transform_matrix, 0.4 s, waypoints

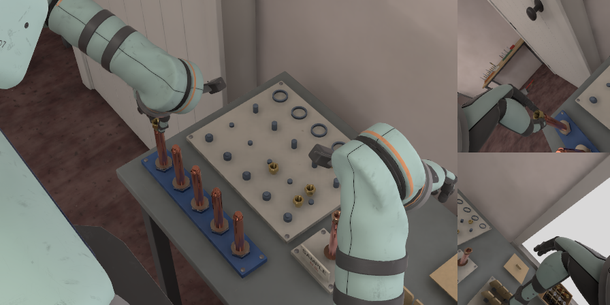R 449 -130 269, 0 0 -100, 100 0 0, 81, tips 13 -10 103, 18 89 104, 3 90 105. L 347 312 118, 0 0 -100, 0 -100 0, 6, tips 14 -26 104, 14 -51 105, 6 -38 53. Base. Camera 2 -404 998, 35 52 -78, 80 -61 -4
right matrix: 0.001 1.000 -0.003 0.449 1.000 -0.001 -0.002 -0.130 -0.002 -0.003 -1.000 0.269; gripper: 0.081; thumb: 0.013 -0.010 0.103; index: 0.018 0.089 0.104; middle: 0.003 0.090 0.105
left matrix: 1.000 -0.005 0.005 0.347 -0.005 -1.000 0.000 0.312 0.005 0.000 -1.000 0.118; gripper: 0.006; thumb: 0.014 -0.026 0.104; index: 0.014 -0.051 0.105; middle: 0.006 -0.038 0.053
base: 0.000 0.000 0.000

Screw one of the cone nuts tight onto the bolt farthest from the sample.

right matrix: 0.001 1.000 -0.002 0.449 1.000 -0.001 -0.002 -0.130 -0.002 -0.002 -1.000 0.269
left matrix: 0.992 0.128 0.003 0.347 0.128 -0.992 -0.001 0.312 0.003 0.001 -1.000 0.119; gripper: 0.008; thumb: 0.014 -0.025 0.104; index: 0.013 -0.053 0.105
